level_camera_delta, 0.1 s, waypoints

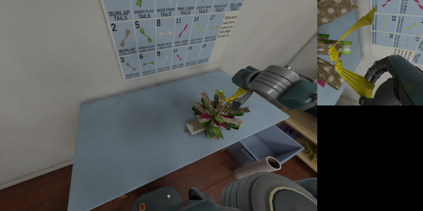R 394 313 390, 73 61 31, -40 2 92, 33, tips 16 20 124, 24 69 125, 7 68 126, -10 42 56, -22 42 51. Base. Head -17 49. Camera 1408, 0 75 66, 100 0 0

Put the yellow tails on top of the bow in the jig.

R499503502500500500486t501515497i499493498m499490497r500500500l501500501 B500500500 E500502
